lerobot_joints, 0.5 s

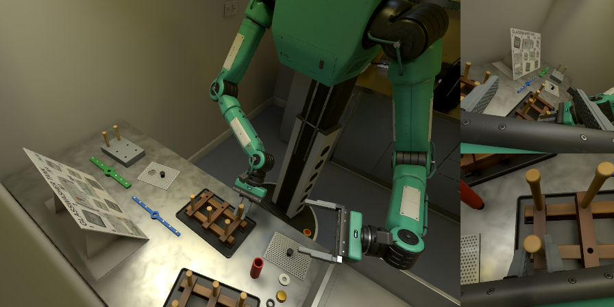R joints 27 5 -83 81 -10 -60 -112, 464 134 83, 59 24 -77, 38 -92 0, 21. L joints -15 23 24 101 109 -73 114, 466 362 317, 57 -82 -10, -77 -57 29, 110. Torso joints 902. Base. Camera 844 482 848, -49 -55 -68, -79 61 7
{"right_j1.pos": 26.6, "right_j2.pos": 5.4, "right_j3.pos": -83.2, "right_j4.pos": 80.7, "right_j5.pos": -9.5, "right_j6.pos": -60.3, "right_j7.pos": -111.9, "right_grip.pos": 19, "left_j1.pos": -14.6, "left_j2.pos": 22.8, "left_j3.pos": 23.9, "left_j4.pos": 100.8, "left_j5.pos": 108.6, "left_j6.pos": -73.2, "left_j7.pos": 114.3, "left_grip.pos": 100, "t1.pos": 902.5, "forward.pos": 0.0, "left.pos": 0.0, "turn_left.pos": 0.0}

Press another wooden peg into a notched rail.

{"right_j1.pos": 27.5, "right_j2.pos": 6.1, "right_j3.pos": -82.9, "right_j4.pos": 83.9, "right_j5.pos": -7.7, "right_j6.pos": -62.8, "right_j7.pos": -113.3, "right_grip.pos": 33, "left_j1.pos": -14.6, "left_j2.pos": 22.8, "left_j3.pos": 23.9, "left_j4.pos": 100.9, "left_j5.pos": 108.6, "left_j6.pos": -73.2, "left_j7.pos": 114.3, "left_grip.pos": 100, "t1.pos": 902.7, "forward.pos": -0.1, "left.pos": 0.0, "turn_left.pos": 0.0}
